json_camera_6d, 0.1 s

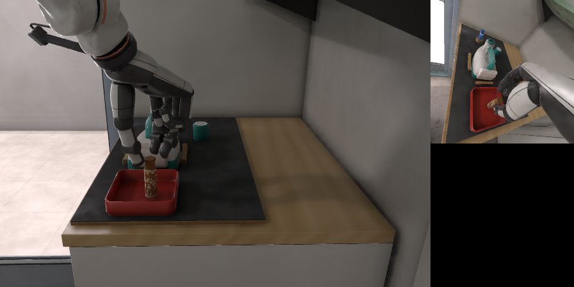R -120 13 663, -1 93 37, 53 -31 79, 36, tips 21 38 176, 33 95 178, 9 95 178, -14 58 93, -30 56 83. Base. Camera 1157, 1 -93 -36
{"arm": {"position": [-0.120, 0.013, 0.663], "rotation": [-0.850, -0.202, 0.487, 0.527, -0.306, 0.793], "gripper": 0.036, "thumb": [0.021, 0.038, 0.176], "index": [0.033, 0.095, 0.178], "middle": [0.009, 0.095, 0.178], "ring": [-0.014, 0.058, 0.093], "little": [-0.030, 0.056, 0.083]}, "base": [0.000, 0.000, 0.000]}

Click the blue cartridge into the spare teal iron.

{"arm": {"position": [-0.122, -0.027, 0.670], "rotation": [-0.831, -0.213, 0.515, 0.557, -0.298, 0.775], "gripper": 0.036, "thumb": [0.021, 0.037, 0.176], "index": [0.033, 0.095, 0.178], "middle": [0.009, 0.096, 0.178], "ring": [-0.014, 0.057, 0.093], "little": [-0.031, 0.056, 0.085]}, "base": [0.000, 0.000, 0.000]}
